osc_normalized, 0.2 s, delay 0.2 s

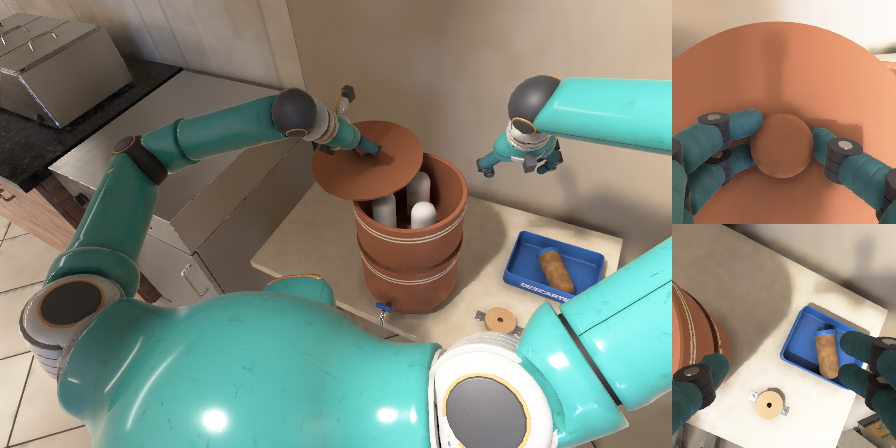R 505 -300 400, 48 -6 -88, 17 -97 16, 70, tips 0 -44 146, 12 43 147, -12 43 147. L 544 -13 408, 60 -30 -74, -45 -89 -1, 27, tips 0 23 145, 12 -21 145, -12 -22 146. Base. Camera -101 -178 932, 61 25 -75, 22 -96 -14

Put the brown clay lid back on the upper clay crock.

[-0.055, -0.209, -0.002, -0.040, -0.112, -0.113, -0.12, 0.000, 0.000, 0.000, 0.000, 0.000, 0.000, 0.000, 0.000, 0.000, -0.108, -0.181, -0.005, 0.000, -0.003, -0.089, 0.80, 0.000, 0.000, 0.000, 0.000, 0.000, 0.000, 0.000, 0.000, 0.000, 0.000, 0.000, 0.000]
